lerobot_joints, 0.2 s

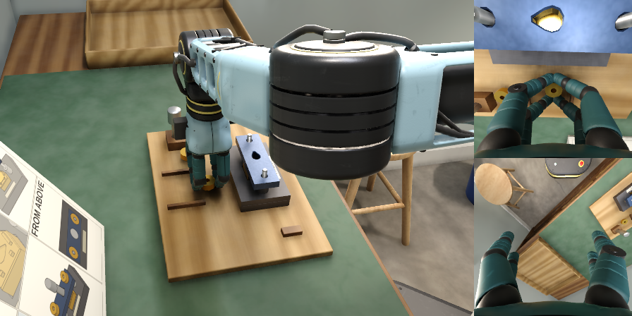R joints 128 30 -108 80 -59 98 137, 500 -146 1115, 0 0 -100, 0 100 0, 112, tips 19 -66 131, 19 66 131, -19 66 131, -19 -66 131. L joints 100 56 -116 103 92 -71 -1, 469 260 833, 0 0 -100, -68 74 0, 0, tips 19 6 130, 19 -5 131, -19 -5 131, -19 6 131. Torso joints 645. Camera 179 743 1334, 34 -70 -63, -88 -47 4
{"right_j1.pos": 127.9, "right_j2.pos": 29.7, "right_j3.pos": -108.3, "right_j4.pos": 79.6, "right_j5.pos": -58.5, "right_j6.pos": 97.9, "right_j7.pos": 136.8, "right_grip.pos": 100, "right_thumb_x.pos": 18.6, "right_thumb_y.pos": -65.9, "right_thumb_z.pos": 131.2, "right_index_x.pos": 18.6, "right_index_y.pos": 65.7, "right_index_z.pos": 131.2, "right_middle_x.pos": -18.6, "right_middle_y.pos": 65.7, "right_middle_z.pos": 131.2, "right_ring_x.pos": -18.6, "right_ring_y.pos": -65.7, "right_ring_z.pos": 131.2, "left_j1.pos": 100.2, "left_j2.pos": 55.6, "left_j3.pos": -116.3, "left_j4.pos": 103.2, "left_j5.pos": 91.6, "left_j6.pos": -71.1, "left_j7.pos": -1.3, "left_grip.pos": 0, "left_thumb_x.pos": 19.0, "left_thumb_y.pos": 6.4, "left_thumb_z.pos": 130.4, "left_index_x.pos": 18.6, "left_index_y.pos": -4.7, "left_index_z.pos": 130.8, "left_middle_x.pos": -18.6, "left_middle_y.pos": -5.2, "left_middle_z.pos": 130.8, "left_ring_x.pos": -18.6, "left_ring_y.pos": 5.9, "left_ring_z.pos": 130.6, "t1.pos": 644.8}

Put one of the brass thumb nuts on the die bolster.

{"right_j1.pos": 127.9, "right_j2.pos": 29.7, "right_j3.pos": -108.3, "right_j4.pos": 79.7, "right_j5.pos": -58.6, "right_j6.pos": 97.8, "right_j7.pos": 136.8, "right_grip.pos": 100, "right_thumb_x.pos": 18.6, "right_thumb_y.pos": -65.8, "right_thumb_z.pos": 131.2, "right_index_x.pos": 18.6, "right_index_y.pos": 65.7, "right_index_z.pos": 131.2, "right_middle_x.pos": -18.6, "right_middle_y.pos": 65.7, "right_middle_z.pos": 131.2, "right_ring_x.pos": -18.6, "right_ring_y.pos": -65.7, "right_ring_z.pos": 131.2, "left_j1.pos": 102.5, "left_j2.pos": 55.7, "left_j3.pos": -115.7, "left_j4.pos": 104.5, "left_j5.pos": 93.1, "left_j6.pos": -73.3, "left_j7.pos": 13.2, "left_grip.pos": 0, "left_thumb_x.pos": 18.8, "left_thumb_y.pos": -2.9, "left_thumb_z.pos": 126.3, "left_index_x.pos": 18.6, "left_index_y.pos": 10.8, "left_index_z.pos": 122.9, "left_middle_x.pos": -18.6, "left_middle_y.pos": 10.7, "left_middle_z.pos": 122.9, "left_ring_x.pos": -18.6, "left_ring_y.pos": -9.7, "left_ring_z.pos": 123.5, "t1.pos": 645.4}
